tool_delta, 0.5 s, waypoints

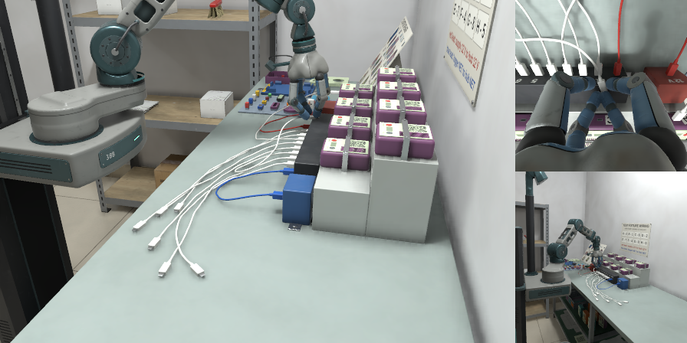R 146 377 1152, 18 98 -4, 84 -13 52, 16, tips 0 -26 157, 24 0 158, 0 9 157, -10 0 158. Base. Camera 1276, 0 44 90, 100 1 0

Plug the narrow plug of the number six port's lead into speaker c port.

R504495506474473500485t500500500i503500500m500489494r512500493 B500500500
